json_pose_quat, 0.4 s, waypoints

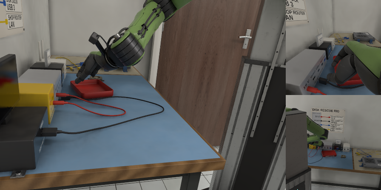R 212 -633 85, 15 -63 -76, -84 -48 23, 12, tips 15 27 124, 15 66 125, 6 44 74, -10 40 66. Base. Camera 768 -240 268, -90 -28 -33, -33 94 10
{"arm": {"position": [0.212, -0.633, 0.085], "rotation": [0.260, 0.830, -0.436, 0.230], "gripper": 0.012, "thumb": [0.015, 0.027, 0.124], "index": [0.015, 0.066, 0.125], "middle": [0.006, 0.044, 0.074], "ring": [-0.010, 0.040, 0.066]}, "base": [0.000, 0.000, 0.000]}

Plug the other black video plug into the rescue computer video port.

{"arm": {"position": [0.222, -0.666, 0.045], "rotation": [0.240, 0.821, -0.490, 0.166], "gripper": 0.013, "middle": [0.006, 0.044, 0.073]}}
